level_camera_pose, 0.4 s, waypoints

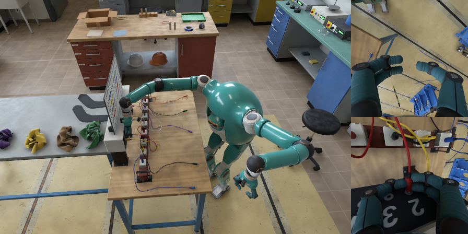R -310 1108 948, 2 94 -33, 13 -33 -94, 7, tips 0 -13 129, 12 11 130, -12 10 129. L 326 1030 523, 0 100 0, 54 0 -84, 24, tips 0 21 129, 12 -20 130, -12 -20 130. Base. Camera 1300, -1 70 71, 100 1 0
R422777487502594467513467406007t500500500i500500500m500500500 L582758381500600500554500416024t500500500i500500500m500500500 B500500500

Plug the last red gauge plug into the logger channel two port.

R420777488502594467513467406000t500519486i500484490m500485491 L581758381500600500554500416024
